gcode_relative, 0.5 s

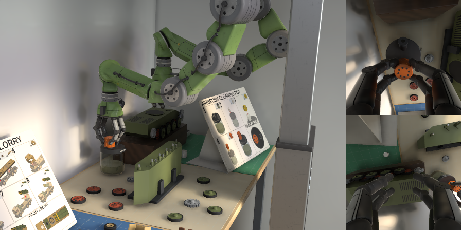R 415 -167 241, 0 0 -100, 20 98 0, 42, tips 18 -29 147, 18 29 147, -18 29 147, -18 -29 147. L 545 45 131, 0 1 -100, -98 19 0, 19, tips 19 18 145, 18 -17 145, -18 -16 145, -18 17 145. Base. Camera -172 1569 639, 29 -93 -24, -95 -31 4

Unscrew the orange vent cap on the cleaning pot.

T1 G91 G1 X0.0 Y0.0 Z0.0 A0.0 B0.0 C0.0 S42.0
T2 G91 G1 X-0.4 Y0.3 Z0.0 A0.1 B0.1 C8.2 S33.7
T2 M100 (thumb) 0.1 10.2 1.9
T2 M100 (index) 0.0 -11.7 1.8
T2 M100 (middle) 0.0 -12.5 1.8
T2 M100 (ring) 0.0 12.0 1.9
